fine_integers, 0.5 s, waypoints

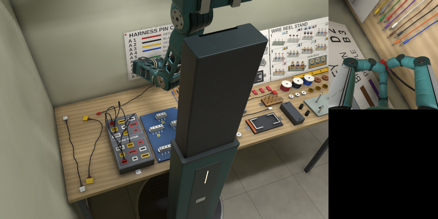R 461 -88 861, 16 -47 -87, -28 82 -50, 8, tips 0 -4 128, 15 9 136, -14 8 136. Base. Camera -630 386 1924, 61 -26 -75, -38 -93 2
46070,-8815,86090,-4760,29179,-7831,817,0,-410,12845,1499,866,13562,-1364,787,13551,0,0,0

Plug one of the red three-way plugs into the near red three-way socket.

42891,-14001,93090,-1629,30656,-4467,0,0,-417,12839,-319,-145,12108,388,-185,12120,-40,-1,0
